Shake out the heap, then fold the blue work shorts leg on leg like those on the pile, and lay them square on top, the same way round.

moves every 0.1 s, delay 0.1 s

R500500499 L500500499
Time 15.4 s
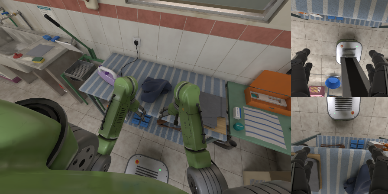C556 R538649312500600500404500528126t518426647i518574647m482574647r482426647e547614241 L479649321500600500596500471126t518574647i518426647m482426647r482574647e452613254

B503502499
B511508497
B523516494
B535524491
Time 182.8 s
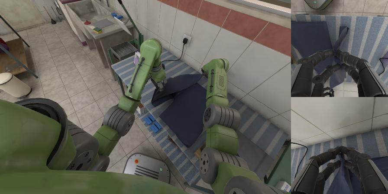C556 R613644403529572562553542426000t518498646i518506648m482515645r482498646e569598290 L519625354523597508442507581000t518497644i518481644m482497646r482511646e472603291

R492499508 L492499509 B493490500
R493500508 L493499508 B493491500
R493498508 L493499507 B493491500
R494498506 L494499506 B494492500
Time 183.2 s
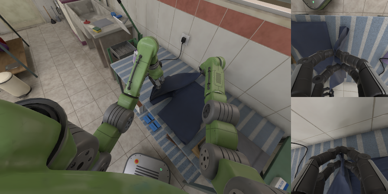C556 R610644407529572562553542426000t518498646i518506648m482515645r482498646e568596293 L516625359523597508442507581000t518497644i518481644m482497646r482511646e471603293

R493498505 L494499506 B494493500
R494498505 L494499505 B495494500
R494499505 L494499505 B495494500
R496499505 L495499504 B496495500
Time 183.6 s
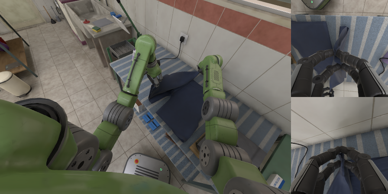C556 R608643410529572562553542426000t518498646i518506648m482515645r482498646e567594296 L514625362523597508442507581000t518497644i518481644m482497646r482511646e471602295

R497500503 L496499504 B496495500
R497498502 L497499503 B497496500
R496499501 L497499502 B497496500
R497498501 L497499501
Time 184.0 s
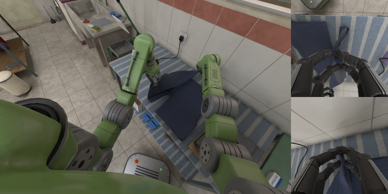C556 R606644412529572562553542426000t518498646i518506648m482515645r482498646e567593298 L513625364523597508442507581000t518497644i518481644m482497646r482511646e471602296

R498498501 B498498500
L498499500
R498500499
L499499499
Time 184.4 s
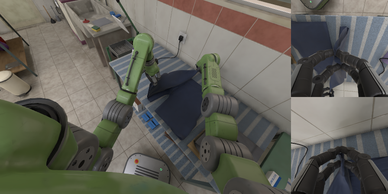C556 R606643413529572562553542426000t518498646i518506648m482515645r482498646e567592298 L512625364523597508442507581000t518497644i518481644m482497646r482511646e471602297

R499499499
hold
hold
hold
